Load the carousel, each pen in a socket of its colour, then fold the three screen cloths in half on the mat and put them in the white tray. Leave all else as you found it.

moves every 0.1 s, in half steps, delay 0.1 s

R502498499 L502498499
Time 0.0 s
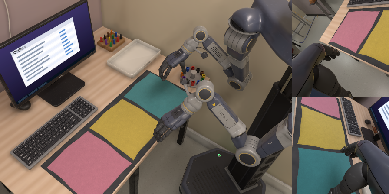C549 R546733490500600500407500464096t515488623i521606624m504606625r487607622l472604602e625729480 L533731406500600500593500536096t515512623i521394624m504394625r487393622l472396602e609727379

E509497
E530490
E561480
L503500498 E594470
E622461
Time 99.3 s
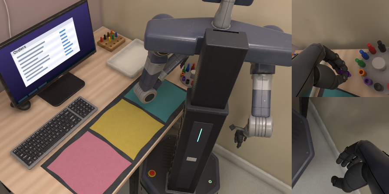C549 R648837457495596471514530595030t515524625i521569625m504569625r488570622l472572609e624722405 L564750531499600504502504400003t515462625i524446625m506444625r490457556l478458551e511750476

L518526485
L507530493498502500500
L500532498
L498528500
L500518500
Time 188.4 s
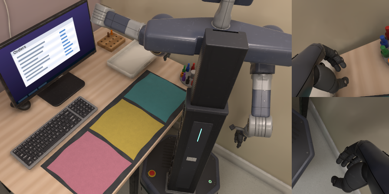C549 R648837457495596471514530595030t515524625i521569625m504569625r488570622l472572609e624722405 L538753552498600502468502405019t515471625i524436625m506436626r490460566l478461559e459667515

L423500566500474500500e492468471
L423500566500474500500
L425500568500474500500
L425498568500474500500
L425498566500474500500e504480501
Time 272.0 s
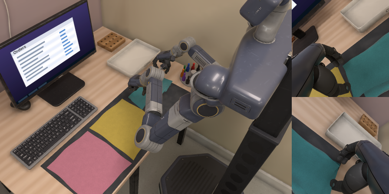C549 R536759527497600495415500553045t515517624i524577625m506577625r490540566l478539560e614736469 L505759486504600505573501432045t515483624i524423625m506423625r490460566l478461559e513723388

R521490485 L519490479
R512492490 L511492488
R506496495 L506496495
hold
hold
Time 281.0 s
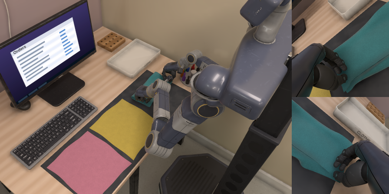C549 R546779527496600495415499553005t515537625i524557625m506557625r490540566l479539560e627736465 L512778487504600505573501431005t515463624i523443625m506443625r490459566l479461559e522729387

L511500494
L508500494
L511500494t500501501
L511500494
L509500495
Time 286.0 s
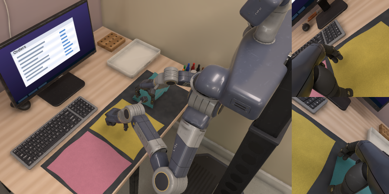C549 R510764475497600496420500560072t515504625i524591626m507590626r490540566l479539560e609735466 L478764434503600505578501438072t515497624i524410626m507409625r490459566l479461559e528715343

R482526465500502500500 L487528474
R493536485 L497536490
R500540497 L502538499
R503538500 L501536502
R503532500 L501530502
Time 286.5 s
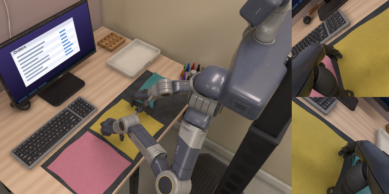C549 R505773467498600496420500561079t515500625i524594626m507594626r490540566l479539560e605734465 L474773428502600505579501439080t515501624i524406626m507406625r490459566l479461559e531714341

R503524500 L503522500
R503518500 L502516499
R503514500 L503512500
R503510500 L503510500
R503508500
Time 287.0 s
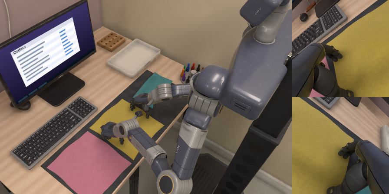C549 R505779467497600496420500561079t515500625i524594626m506594625r490540566l479539560e606735465 L474779428502600505579501439080t515501624i524406626m507406625r490459566l479461559e532716342

Rm500501500 L501502502m499500500
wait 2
Rt500502500i500498500m500499501 Lt500497500i500502500m500502500
Rt500507501m500496501r500500499l500500499 Lt501492501i500503500m500504500r500500499
Rt501515501i500493501m500492501r500500497l501500497 Lt501484501i500507501m500508500r500500497l500500498
Rt501522500i499490501m500488500 Lt501477500i499510501m500512500l501500497
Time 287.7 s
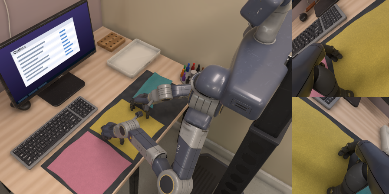C549 R505779467496600497421499561076t515502625i524592626m506593625r490540566l478539559e606735465 L474779428502600505579502439077t515500624i524408626m507407625r490459566l479461559e532716342

Rt501519499r500500497 Lt501481500i500507500m500510500r500500497
Rt501513499r500500497l501500497 L500502500t501487500m500505500r500500497l501499497
Rt500508499i500497499m500493499 Lt500493499i500502499m500503500
Ri501497499m500493500r500500497 Lt500495499i500502499m500503500r500500497l500500498
Rt500503499m500494500l500500498 Lt500496499l500500498
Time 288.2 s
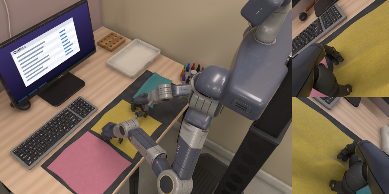C549 R505779467497600496420500561052t515515625i523582626m506583625r490540561l479539555e606735465 L474779428503600505579501439055t515488625i523417626m507417625r490459561l479460555e531716342

Rt500500499i501500500m500498501r500500499l500501500 Lt500499500i500499500m499500500r500500499l500500499
Rt500493500i500505500m500503500r500500502l500500503 Lt500505500i500495500m500496500r500500502l500500502
Rt500488501i500508500m500507501r499501505 Lt500508500i500493500m500493500r500502503l500501506
Rt500489501i500508500m500508501l500499503 Lt500509500m500492500r500502503
Rt500488500m500509501r500501503 Lt500510500m500493500r500500502
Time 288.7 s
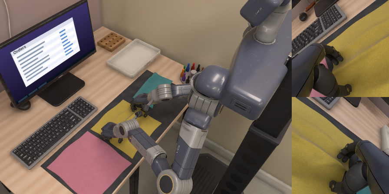C549 R505779467496600496420499561055t515513624i524585626m506582625r490540562l479539556e606735465 L473779428502600505579501439058t515488624i523414625m506416625r491460562l479461556e531716342

Rt499489500m500509501r500500502l500500502 Lt500510500m500495501r500500502
Rt499491499m500510501 Lt499509500
Rt500494499m500510501 Lt499508499r499500502
Rt500496499i500501500m500504501 Lr499499501
Rt500506501i500498500m500497501r500500499 Lt500500499i500502500m500502500
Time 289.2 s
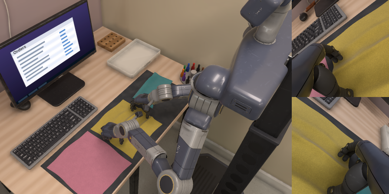C549 R505779467496600496420499561073t515500624i524589626m506586625r490541566l479539559e606735465 L474779428502600505579501439074t515499624i523411625m507409625r490461565l479461560e532716342

Rt501516501i499494500m500493500r500500497l500500498 Lt500494500m500504500r500499501
Rt501523500i499490500m500490499l501500497 Lt501491501i500505500r500499500l500500499
Rt501521499i499491500m500490499r500500497 Lt501483500i500508500m499508499r500499498l500500498
Ri500493500m500490499r500500497l501501497 Lt501478499i500512500m499512499r500500497l501500497
Ri500494499m500493499 Lt501478499i500510500m500512499r500500497
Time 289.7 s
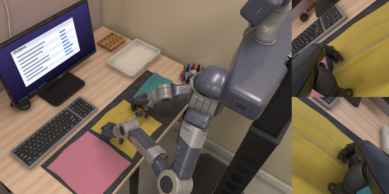C549 R505779466497600496420500560051t515513625i523580626m506576624r490540562l479539556e606735465 L474779428502600505579501439061t515492624i523418625m506414625r490460565l478461558e532716342

Rt500509499i500494499m500494500r500500497l500500498 Li500509499m500509499r500500497l501499497
Rt500506499l500500498 Li500506500m500506500l500500498
Rt500504499i500499500m500500501r500500499l500500499 Lt500497499i500502500m500502500r500500499l500500499
Rt500499500i501504501m500507502r500500503l500500503 Lt500504500i500494501m500497501r500500502l500500502
Rt500496500i501507500m500511501r500500504l500499504 Lt499510500i500490500m500493501r500500504l500500503
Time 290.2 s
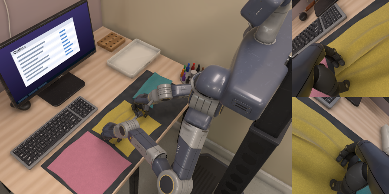C549 R505779466497600496420500560041t515516624i523574625m506570624r490540559l479540553e606735465 L474779428502600505579501439035t516477624i523429625m506425624r490460561l479461555e532716342

Rt500496500i501507500m500513501 Lt499511501i500491500m500493501r500500504l500500503
Rt499495500i500507500m500513501r500500502 Lt499512501m500493501r500500502
Rm500511501r500500502l500500502 Lt500510501m500494501r500500501l500500502
Rt499495500i500501500m500509501r500500502 Lt500509500
Rm500508501r500500502 Lt500508500
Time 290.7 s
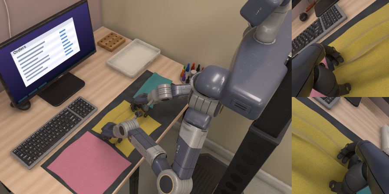C549 R505779467497600496420500561052t515514624i524583625m506580624r490540564l478539558e606735465 L473779428502600505579501439052t515486624i523419625m506418625r490460565l478461559e531716342

Ri500499500m500507502l501500501 Lt500508500m500497501
Rt499495500
Rt499499501i500497501m500501502 Lt500499500i500502500m500501500
Rt500508500i500497500m500499501 Lt501492500i500503500m500503500l501500499
Rt501517499i500494500m500494500r500500497l500501498 Lt501483499i500507500m500507499r500500497l501500497
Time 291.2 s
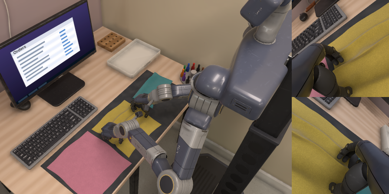C549 R505779467496600496421499561056t515510624i524581626m506582625r490540566l479539559e606735465 L474779428502600505579501439058t515492624i523420625m506417625r490460566l478461560e532716342

Rt502524496i499491498m500491498l501500497 Lt501476497i500509499m500510498
Ri499492499m500490498r500500497 Lt501478497i499509499m500511498r500500497
Rt500509498i500494499m500491499r500500497l501500497 Lt501485497i500507499m500508499r500500497l501500497
Rt499500501r500500497 Lt500496500i500504500
Rt499495502i500500501m500497501l500500498 Lt500502501m500503501r500500497
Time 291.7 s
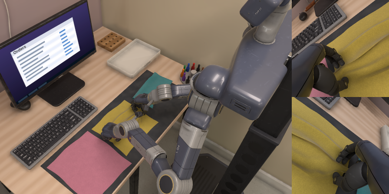C549 R505779467496600496420499561025t516533621i523571624m506575624r490540562l479539556e606735465 L473779428502600505579501439024t516469622i523431624m506429623r490460562l479461556e532716342

Rm500497501r500500497l500500498 Lt499504502m500501501r500500497l500500498
Rt500496501r499501498l500501499 Lm500501501r500499498l500499498
Rt500497501r499502499l500501500 Lt500503501l500499499
Ri501499500r500501502l500501502 Lt500502500i500501500m500502500r499499501l500499501
R506504501t500505499i500496499m500494499 L501498502t500498500i500503501m500503500r499499501
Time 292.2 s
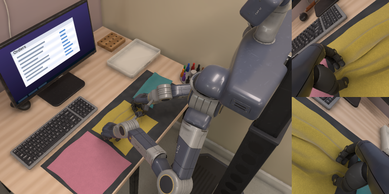C549 R505779467496600497420499561031t515528623i523571625m506575625r490541559l479540554e606735465 L473779428502600505579501439025t516471623i523432624m506430625r490460559l479460553e532716342

R504500502t501512497i500493498m500490498r500501500l501500500 L500494503t500497499i500503500m500504499
Rt501516495i499491498m499489497r500501498l500500498 L498494504t501490498i500506499m500506499r500499499l500500499
R501498502t501513496i499493499m499491498 L498496504t501485496i499509498m500509498r500499498
R500498503t501508497i500495499m500495499r500501497l500500498 L498498504t501486496l500499498
Rt500505499i500496499m500496500l500501498 L497498505t501490497i499506499m500506498r500499498l500499498
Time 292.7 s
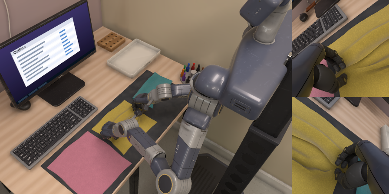C549 R505779467497600496420500561005t517543619i522562623m506563622r490542559l479540553e606735465 L473779429502600505579501439006t516461621i523440624m506439623r490458558l478459553e531716342

R498500501i500496500m500497500r499501498 L495500504t500494498i500505499m500505499r500499498
R498500501t500504500m500497500r499501498 L497500503
R500498503t500505499i500496499m500496499 L497500503t500495499i500505499
R500500503t500506498i500496499m500496499 L497500503t500493498i499505499m500504499l500500499
Rt500507498i500495499m500495499l500500499 Li499506499m500505499
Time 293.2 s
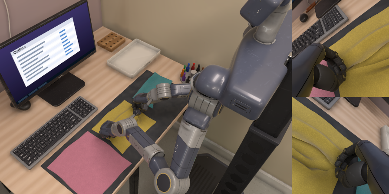C549 R504779468497600496420500561000t517545620i523558623m506559622r490543556l478541551e605734465 L471778430502600505579501439000t517456620i523444624m506443623r490457556l478458551e529716343

Lt500492497
Ri499496499 Li499507498m499506498
Rt500508497i499495499m500495499 Lt500491497
Rt500509497 Lt500490497
Li499507498
Rt500510496i499495498m499494498 Lm500506498
Rt500510496i499495499 Lt500489496i499508497
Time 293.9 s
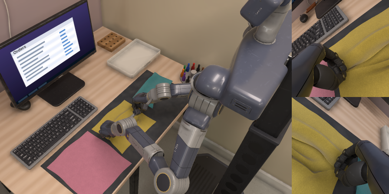C549 R504779468497600496420500561000t517545621i523555623m506558624r490543556l478541551e605734465 L471778430502600505579501439000t517457621i523445625m506444623r490457556l478458551e529716343

hold
L500504500i499508497m500507497
Rt500511496i500495498m500494498 Lt500488495
hold
R501500502 L502502499
R501496502t501512495m500493497 L502498499
R501490502i499495499 L502492499i499508497
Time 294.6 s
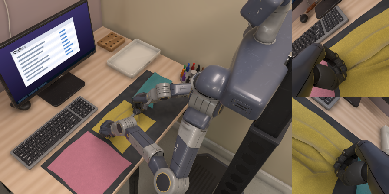C549 R504778468497600496420500561000t516546622i523553623m506556624r490543556l478541551e605734465 L471778430502600505579501439000t517457622i523446625m506445624r490457556l478458551e529716343

R503482500 L503484497
R503478500 L504478499
R504478499m500494497 L504476499
R502478499i498493497 L503478497i498507497
R502478499 L504478499
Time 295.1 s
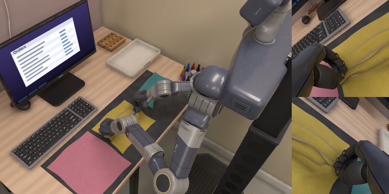C549 R504773468497600496420500561000t516547621i523554625m506554624r490543556l478541551e604734465 L471773429502600505579501439000t516453620i524447624m506449622r490457556l478458551e529715342

R503478500 L504478499
R503480500 L503478500r500499499
R501480502 L503478500
R501480502 L504480499t499506504i500502501m500499503r500503510l501503509
R503484500 L504484499
